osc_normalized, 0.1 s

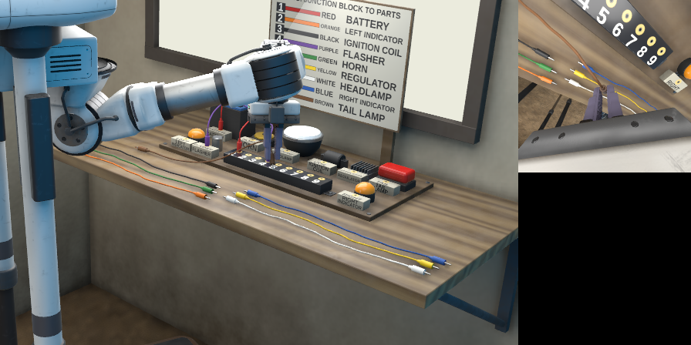R 715 90 109, -6 -14 -99, 93 -37 0, 11. Base. Camera -218 -1372 727, 49 80 -36, 86 -51 5

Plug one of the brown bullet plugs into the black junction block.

[0.019, -0.064, 0.016, 0.057, -0.036, -0.078, 1.00, 0.000, 0.000, 0.000]
